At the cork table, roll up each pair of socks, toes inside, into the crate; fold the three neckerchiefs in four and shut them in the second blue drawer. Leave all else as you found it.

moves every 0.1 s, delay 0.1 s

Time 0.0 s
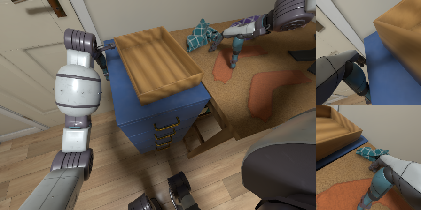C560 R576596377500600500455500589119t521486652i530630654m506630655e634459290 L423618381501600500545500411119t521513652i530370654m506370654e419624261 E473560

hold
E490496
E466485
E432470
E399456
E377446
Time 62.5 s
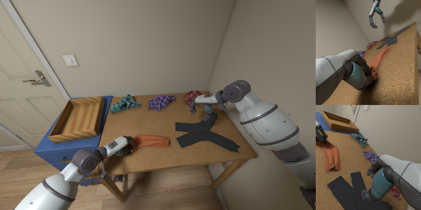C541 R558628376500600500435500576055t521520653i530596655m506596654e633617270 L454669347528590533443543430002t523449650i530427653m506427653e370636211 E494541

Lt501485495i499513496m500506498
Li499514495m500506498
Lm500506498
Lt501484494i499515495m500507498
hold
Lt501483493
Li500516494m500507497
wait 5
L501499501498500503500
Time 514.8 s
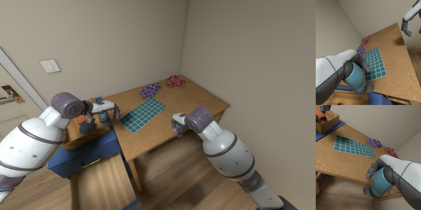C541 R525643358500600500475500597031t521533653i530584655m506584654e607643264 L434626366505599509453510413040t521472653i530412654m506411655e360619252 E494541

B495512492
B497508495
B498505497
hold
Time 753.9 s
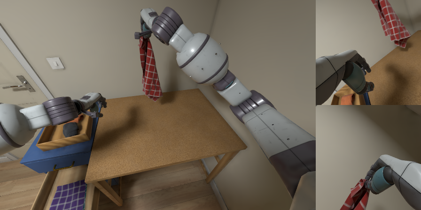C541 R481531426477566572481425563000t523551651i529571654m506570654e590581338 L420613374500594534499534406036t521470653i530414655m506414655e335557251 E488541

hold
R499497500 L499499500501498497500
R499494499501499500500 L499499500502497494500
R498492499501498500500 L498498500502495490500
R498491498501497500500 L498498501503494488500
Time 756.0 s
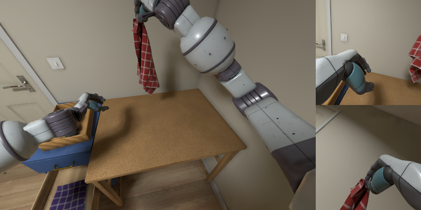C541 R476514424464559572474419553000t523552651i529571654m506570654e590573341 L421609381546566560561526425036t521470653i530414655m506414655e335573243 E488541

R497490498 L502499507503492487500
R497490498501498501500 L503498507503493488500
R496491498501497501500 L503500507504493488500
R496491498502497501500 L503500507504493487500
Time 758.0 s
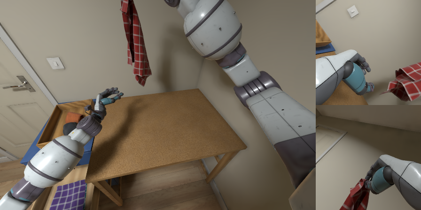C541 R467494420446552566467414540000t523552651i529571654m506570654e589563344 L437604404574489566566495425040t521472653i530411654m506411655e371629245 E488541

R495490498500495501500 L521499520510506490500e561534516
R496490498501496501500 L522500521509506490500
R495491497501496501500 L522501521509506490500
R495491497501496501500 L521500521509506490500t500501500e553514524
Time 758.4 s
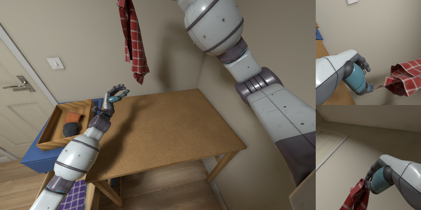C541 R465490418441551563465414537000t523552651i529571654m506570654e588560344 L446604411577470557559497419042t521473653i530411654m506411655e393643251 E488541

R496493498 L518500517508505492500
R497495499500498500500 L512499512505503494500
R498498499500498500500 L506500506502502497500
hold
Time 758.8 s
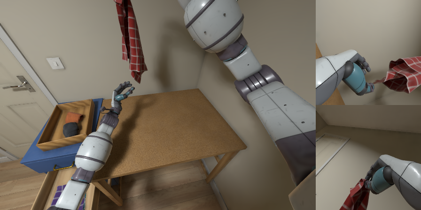C541 R463487418439550561464414535000t523552651i529571654m506570654e587558344 L453603418577456547552500415042t521473653i530411654m506410655e410647259 E488541

hold
L500501499500499500500
hold
hold
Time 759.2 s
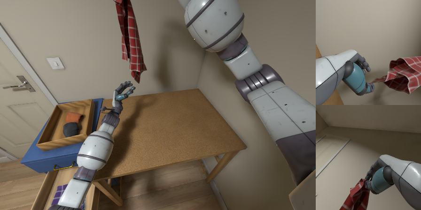C541 R463487417438550560464413535000t523552651i529571654m506570654e588558345 L453603418577455546552500414043t521473653i530411654m506410655e412647260 E488541

hold
hold
hold
hold
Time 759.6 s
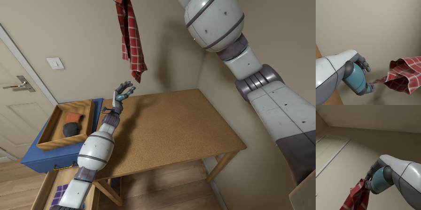C541 R463487417438550560464413535000t523552651i529571654m506570654e588558345 L453603418576455546552500415043t521473653i530411654m506410655e412647260 E488541

hold
hold
hold
hold
hold
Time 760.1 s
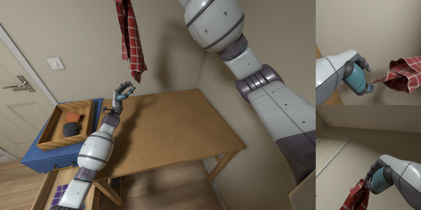C541 R463487417438550560464413535000t523552651i529571654m506570654e588558345 L453603418576455546552500415043t521473653i530411654m506410655e412647260 E488541

hold
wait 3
L501499497500498500500
L503499494501495499500
L505499492501493499500e527513489
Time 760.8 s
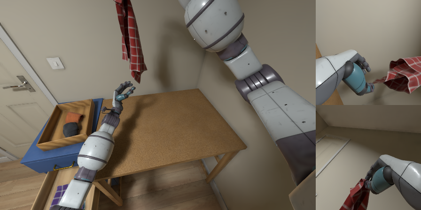C541 R463487417438550560464413535000t523552651i529571654m506570654e588558344 L453603418576455547553500415043t521473653i530411654m506410655e413647259 E488541

L506499492501491499500e535514489
L505498494501490499500e542514490
L506498496502490498500e550513491
L506497497502490498500
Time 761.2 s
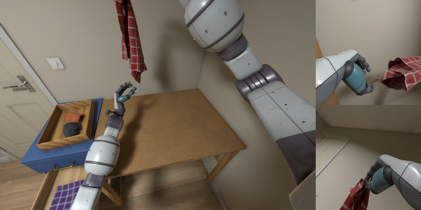C541 R463486417438550560464413535000t523552651i529571654m506570654e588558345 L455603415569454555562500422043t521473653i530410654m506410655e425653254 E488541

L507497499502489498500
L507497500501490499500
L507497501501492499500
L506496503e525498503
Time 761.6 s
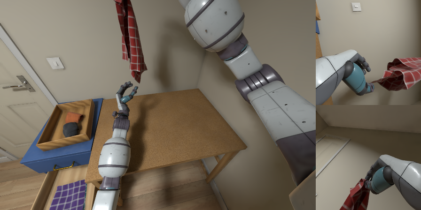C541 R463486417438550560464413535000t523552651i529571654m506570654e588558345 L457602415560451563573500431043t521473653i530410654m506410655e446656252 E488541

L507494507500498499500e512497507
L508492511e505495511
L510491514e505494514
L511489517e505492517
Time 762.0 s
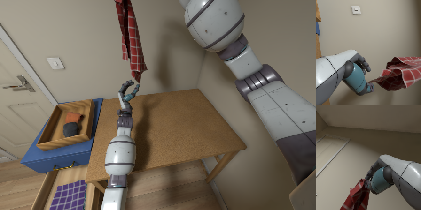C541 R463486417438550560464413535000t523552651i529571654m506570654e588558345 L460600417557451566575500434043t521473653i530410654m506410655e453654255 E488541

L511489518e505492519
L509489516e505492516
L506493511e504494512
L503496506e502497506
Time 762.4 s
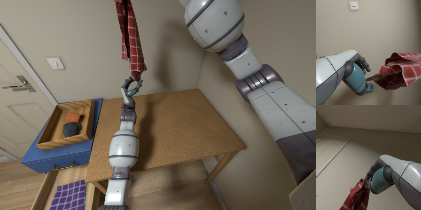C541 R463487417438550560464413535000t523552651i529571654m506570654e588558344 L464595424557451566575500434043t521473653i530410654m506410655e455651262 E488541

Le500499502
hold
hold
hold
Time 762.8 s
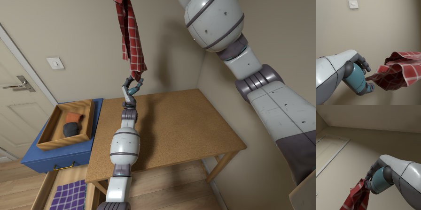C541 R463487417438550560464413535000t523552651i529571654m506570654e588558345 L465594426557451566575500434043t521473653i530410654m506410655e456650264 E488541

hold
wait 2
L502502499t501499500m500502500
L503504498t501496500i500504500m500504500
L504505497m500505500
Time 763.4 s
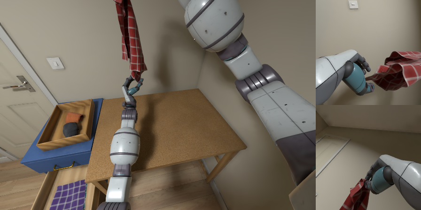C541 R463487417438550560464413535000t523552651i529571654m506570654e588558345 L465594426557451566575500434042t521473653i530410654m506411655e456651263 E488541

L504504497t500496500m500505500
L503503498t500497500i500504500m500505500e499501498
L502502499t500497500i500504500m500504500e498501499
Lt500497500i500504500e498501500
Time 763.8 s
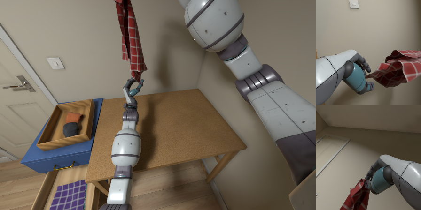C541 R463487417438550560464413535000t523552651i529571654m506570654e588558345 L466596424557451566575500434033t522469653i530415654m506417655e457651262 E488541

Lt500497500i500503500
Lt500496499m500502499
Lt499500500i499500500m500502500
Lt500498500i500503500m500503500
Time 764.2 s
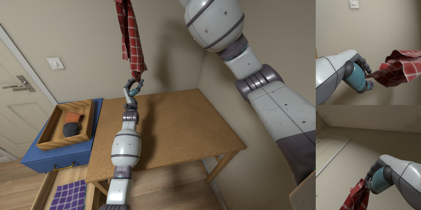C541 R463486417438550560464413535000t523552651i529571654m506570654e588558344 L467596424557451566575500434026t522466653i530419654m506419654e457651262 E488541

Lt500498500
Lt500497500i500503500
Lt500495499i500503499m500502499
Lt500501500i500501500m499500500
Lt500501500i500499500m500501500
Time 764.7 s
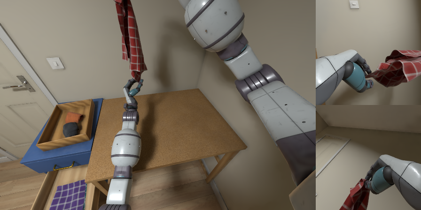C541 R463486417438550560464413535000t523552651i529571654m506570654e588558345 L467596424557451566575500434018t522461652i530423654m506423654e457651262 E488541

Lt500496499i500503499m500502499
Lt501489497i500507498m500504498
Lt501488497i500508498
Lt499504501i500496501m500499501
Lt499505503i500497502m500499502
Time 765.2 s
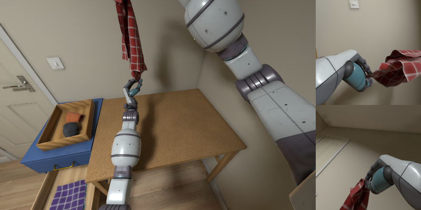C541 R463486417438550560464413535000t523552651i529571654m506570654e588558345 L467596424557451566575500434006t522454650i530428652m506426653e457651262 E488541

Lt499505502m500498501
Lt501492498i500506498m500503499
Lt500500501i500501500m500501500
Lt500497500i500502500m500501500
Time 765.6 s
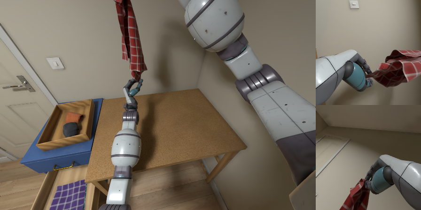C541 R463486417438550560464413535000t523552651i529571654m506570654e588558345 L467596424557451566575500434012t522457652i530426654m506425654e457651262 E488541

Lt500493498i500504499m500502499
Lt500501500i500498500m500499500
Lt500502501i500499501m500500501
Lt500506502i500496501m500498501
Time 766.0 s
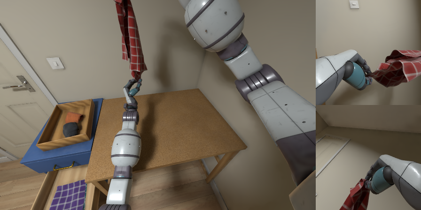C541 R463486417438550560464413535000t523552651i529571654m506570654e588558345 L467596424557451566575500434005t522453651i530428653m506426653e457651262 E488541

Lt501495499i500504499m500501500
Lt500500501i500501500m500501500
Lt500498500
Lt500493498i500503499m500503499
Lt500499500i500501500m500502500
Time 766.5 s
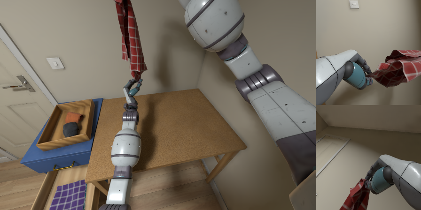C541 R463486417438550560464413535000t523552651i529571654m506570654e588558345 L467596424557451566575500434007t522455653i530428654m506427654e457651262 E488541

Lt499498501i500503501m500504501
Lm500503501
Lt500498500i500504500m500505500
Lt500495500i500506500m500506500
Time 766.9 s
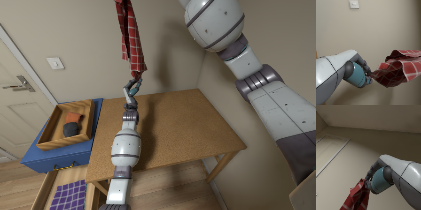C541 R463486417438550560464413535000t523552651i529571654m506570654e588558345 L467596424557451566575500434001t521452654i530431655m506431655e457651262 E488541

Lt500495500i500506500m500505500
Li500506500m500505500
Lt500496498m500502499
Lt502485495i499512496m501505498
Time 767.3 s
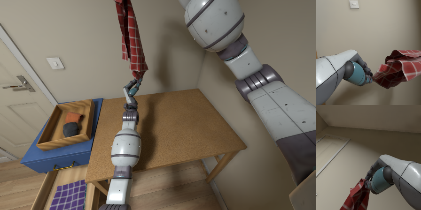C541 R463486417438550560464413535000t523552651i529571654m506570654e588558345 L467596424557451566575500434000t521451654i530434656m506436655e457651262 E488541

Lt503474490i498517493m501508496
Lt504469488i498520492m501509496
Li499520491
hold
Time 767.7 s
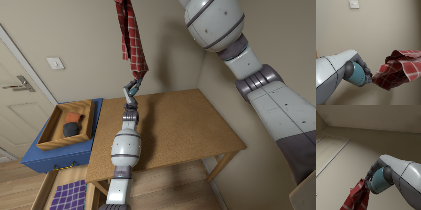C541 R463486417438550560464413535000t523552651i529571654m506570654e588558345 L467596424557451566575500434000t520450654i529435656m506438654e457651262 E488541

hold
hold
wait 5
R507503504500502500500 L491498496500499503500
R514508509499505499500 L480496492499498507500
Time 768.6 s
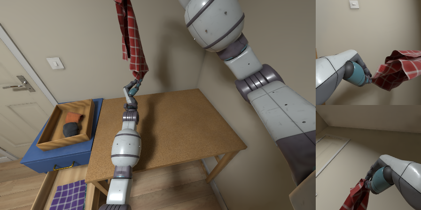C541 R463486417438550560464413535000t523552651i529571654m506570654e588558345 L467596424557451566575500434000t518451654i526436655m506439654e457651262 E488541

R521513513499507499500 L468493488499498510500
R523516514499508499500e514508494 L464490486499498512500
R525520515499508499500 L461488486498498513500
R524521515499509499500 L463488486498497513500
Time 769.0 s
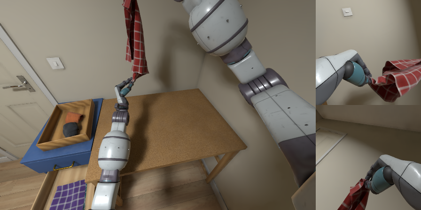C541 R472492423445551565467414539000t523552651i529571654m506570654e592560343 L454594419561461569577510437000t518451654i526436655m506439654e443653259 E488541

R523522513498509499500 L465486487498497513500
R520523511498509499500 L468486488498498513500e452494491
R519523509498507499500 L469483488499498513500e452491492
R516525508497506499500 L470483489499498513500e452489492
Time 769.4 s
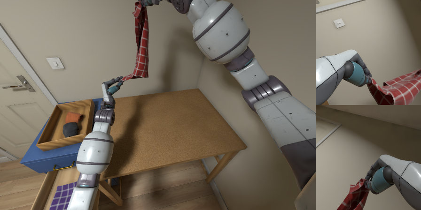C541 R482501428453554570471416545000t523552651i529571654m506570654e596566340 L440588415565474572576522439000t518451654i526436655m506439654e423652255 E488541

R516528508495504500500 L470482489498497514500e450487493
R515530507494502500500 L470479489498497515500e448483493
R515532507494502500500 L470476489498497515500e446479493
R515533506494502501500 L471474490498497515500e445474494
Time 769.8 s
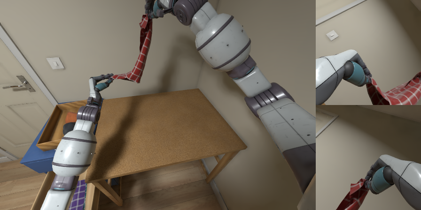C541 R488513431457558569473419552000t523552651i529571654m506570654e600571337 L428581410565489575573536442000t518451654i526436655m506439654e403647252 E488541

R514536506494502501500 L472473490498497515500e445471495
R513536506494501500500 L473473490498497515500e446468494
R511536505494501500500 L475471491498497514500e449465495
R511536504494502501500 L478472492498497514500e452463496
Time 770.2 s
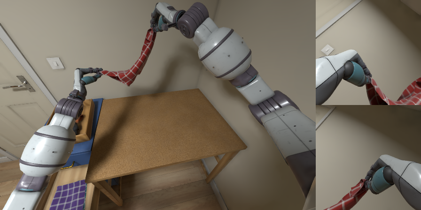C541 R494527433457563565475423559000t523552651i529571654m506570654e605577333 L417571406562504578567549444000t518451654i526436655m506439654e382636250 E488541

R509538503493502501500 L482472493498497515500
R507537503493501501500 L486474495498497515500
R504534503494501502500 L491473497498497514500
R503535502494502503500e503515491 L495477498497497514500
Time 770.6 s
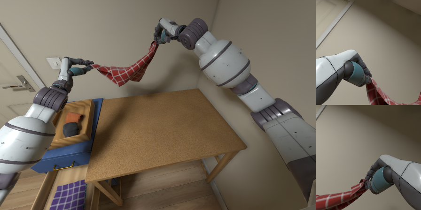C541 R497542434457568560478428566000t523551651i529571654m506570654e608583329 L410560404556518581558560446000t518451654i526437655m506439654e364621249 E488541

R501535500493503506500 L499478499498497514500
R500533498493504510500 L501477500498498513500
R498535497493504512500 L504479501498498512500
R497535496494504513500 L505478502498498512500
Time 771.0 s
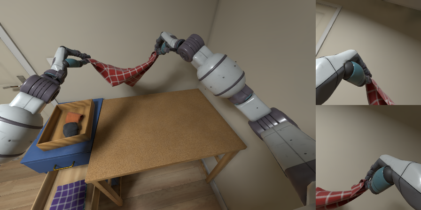C541 R497557434452569555488433574000t523551651i529571654m506570654e608592325 L409552404549531582548568446000t518451654i526437655m506439654e354608251 E488541

R497534495493504513500 L507478502498497513500
R496535493493504512500 L508478502498497513500e488470512
R495533492493504512500 L510479502498498512500e490471513
R494533491493504512500 L510481503498498512500e493473514
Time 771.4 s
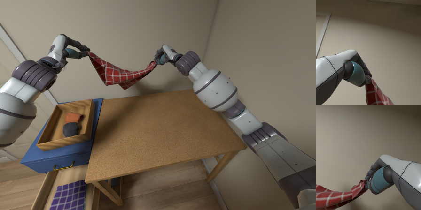C541 R495570432443564551504440580000t523551651i529571654m506570654e604606318 L412543405539540583538575446000t518451654i526437655m506439654e349597256 E488541

R493534491493504513500 L510483503498497512500e495476515
R492533491494505513500e483534479 L510483503499497512500e497477515
R491533491493505512500 L511485503498498512500
R491530491493504512500 L512486503498498512500
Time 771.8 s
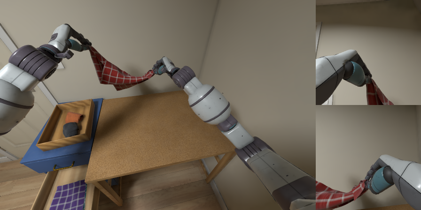C541 R492584428435558549519450584000t522551651i529571654m506570654e598620310 L416537406528548583527579445000t518451654i526437654m506439654e347587262 E488541

R489530491493502512500 L511489503498498511500
R488531491492501511500 L511493503499498510500
R485529491491500511500 L512492503499498509500
R482529491491499510500 L513492503499498508500
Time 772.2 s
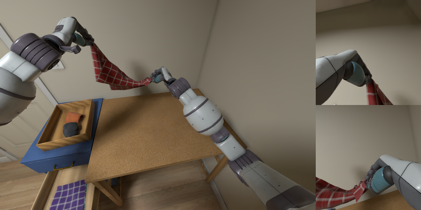C541 R487595424427552545528463589000t522551651i529571654m506570654e591631302 L420533407518553583516582444000t518451654i526438654m506439654e347580267 E488541

R479529490491499510500e485515487 L514493504498498507500
R476527489491498510500e483514488 L514493504499499507500
R473526488490498510500e479516488 L515494505499499508500
R471527487490498510500e477517487 L515496505499498508500
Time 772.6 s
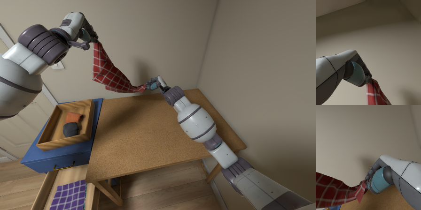C541 R478606420419546537530479593000t522551651i529571654m506570654e584638297 L425530409510556582509582443000t518451654i526438654m506439654e350576274 E488541

R469527486490499510500e475516486 L516496505499498508500
R469524487491499510500e475514486 L516496504499498507500
R474519489493499508500 L514498503499499506500
R482514492495499506500 L509500502499499504500
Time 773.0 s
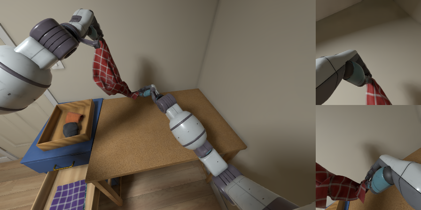C541 R465616414412538529530496595000t522551651i529571654m506570654e574644292 L431529411502558582502582442000t518451654i526438654m506439654e353573280 E488541

R491507496 L505500501
hold
R500500500
hold
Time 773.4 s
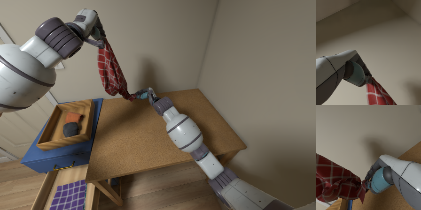C541 R462619412411535528530500595000t522551651i529571654m506570654e570646289 L433529411500558581500581442000t518451654i526438654m506439654e355572283 E488541

hold
hold
hold
hold
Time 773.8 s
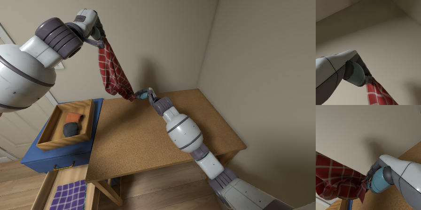C541 R462619412411536528530500595000t522551651i529571654m506570654e570646289 L433529411500558581500581442000t518451654i526438654m506439654e355572283 E488541

hold
hold
hold
hold
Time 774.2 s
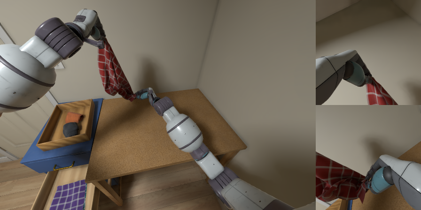C541 R462619412411536528530500595000t522551651i529571654m506570654e570646289 L433529411500558581500581442000t518451654i526438654m506439654e355572282 E488541

hold
hold
hold
hold
